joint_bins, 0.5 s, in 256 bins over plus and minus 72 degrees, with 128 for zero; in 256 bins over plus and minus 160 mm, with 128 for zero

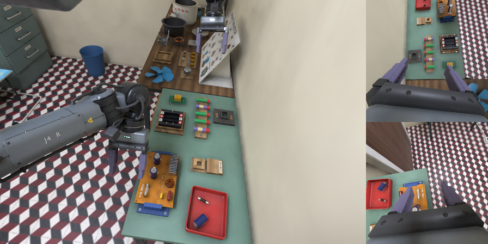R joints -8 51 -50 128 19 -114 -47, 220 -326 152, -4 -56 -83, -100 8 0, 70. L joints 80 57 -98 105 -49 13 -151, 469 172 275, 3 -57 -82, -94 26 -22, 94. Torso joints 586. Base. Camera 331 -593 661, 6 68 -74, 100 2 10

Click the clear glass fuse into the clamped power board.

done
